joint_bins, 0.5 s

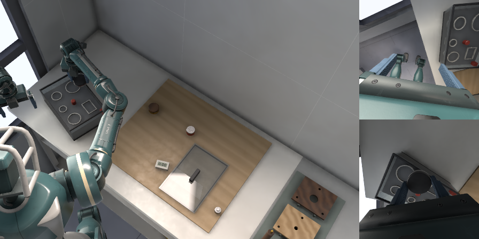R joints 84 35 -70 59 77 -102 49, 593 -299 939, -1 0 -100, -46 -89 0, 58. L joints 108 5 -91 75 -73 95 -109, 463 -42 1028, 0 0 -100, 0 -100 0, 110. Torso joints 336. Base. Camera -528 -288 2386, 46 -21 -86, -36 -93 3

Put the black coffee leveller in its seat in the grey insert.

119 100 123 96 120 147 126 124 128 128 128 128 128 128 128 255 128 128 128 128
